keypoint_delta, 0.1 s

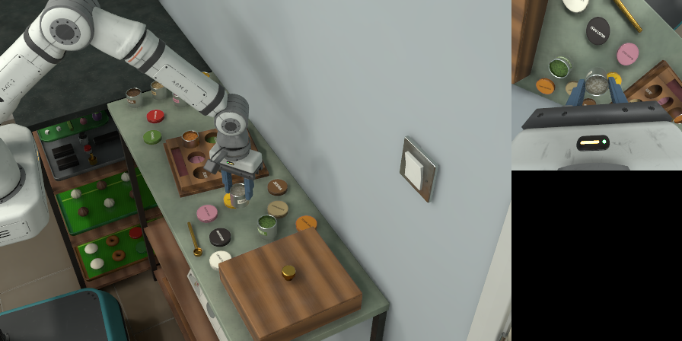R -83 1098 1101, 1 100 -1, -89 1 46, 43. Base. Camera 1186, -3 68 73, 100 4 0

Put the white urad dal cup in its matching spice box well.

R505477548490501506510500496
